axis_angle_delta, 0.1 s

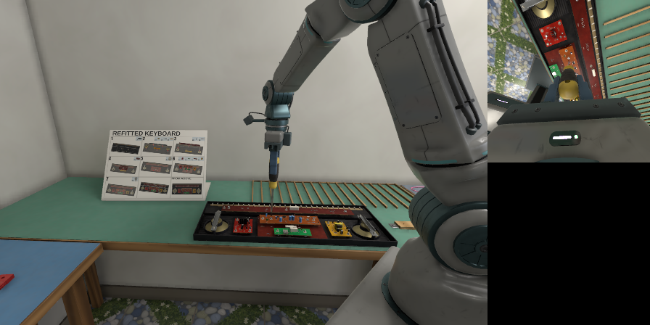R 499 -64 206, 0 0 -100, 53 -85 0, 31. Base. Camera 45 465 445, 71 -63 -30, -66 -75 1

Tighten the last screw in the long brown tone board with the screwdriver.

position: 0.1 -0.2 0.0; rotation: -0.01 -0.02 1.00 31.5; gripper: 2.2
